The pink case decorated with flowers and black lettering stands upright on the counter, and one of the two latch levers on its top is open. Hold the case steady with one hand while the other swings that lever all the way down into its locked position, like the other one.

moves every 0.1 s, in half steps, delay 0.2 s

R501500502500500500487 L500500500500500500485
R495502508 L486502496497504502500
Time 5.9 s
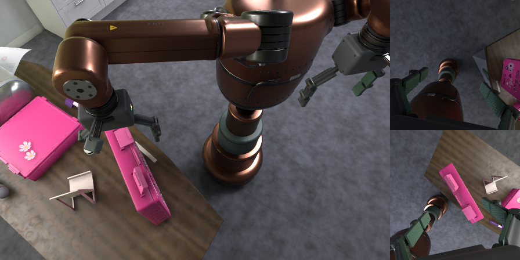C561 R456637316500600500402500479138e536585352 L586625342500600500402500479138e661575388

R489508516497496499500 L463504489490510503470
R476514530495494499500 L432506480483518507500
R466522541492490498500 L403508474476526510467
R458524550491490496500 L381508468472530512500e450504478
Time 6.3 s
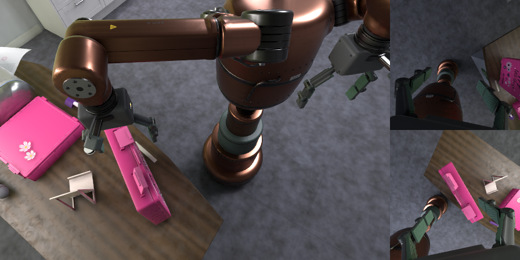C561 R454638318500600499403500478125e536584352 L581626340498600496401497484117e659575386

R457524553491488496500 L373508466470532513469e446504479
R456522556491488496500 L374506463470532516500e446506479
R458522555491488496500 L374506463468534517472e447512478
R459520557491490496500 L375506462468534517500e447514478
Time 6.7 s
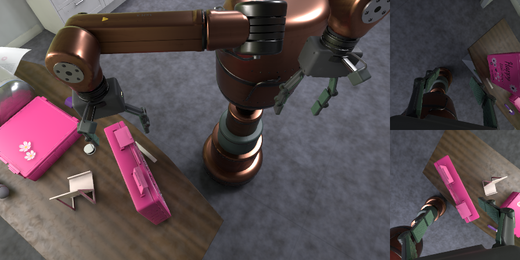C561 R448642326503600494404501472125e533581354 L563627335490598483400490501085e651576383

R459520557492490498500 L375504465467534515475
R456520556492490498500 L374504463467532515500
R456522556492488498500e451472520 L372504464468532517476
R458524555491488496500 L374504463468534517500
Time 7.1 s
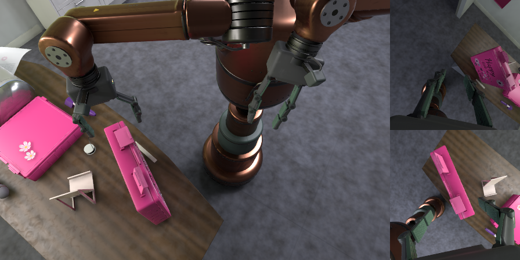C561 R441645335505599488406501466125e526577356 L541628329477592469404484523051e641578379

R460528554491488496500 L374504463468534517474e443528478
R461532551491490496500 L375504465470534516500e441530479
R461536548492490498500 L374506463470532516475e439534480
R466540541492490498500 L374508463467534515500e438542478
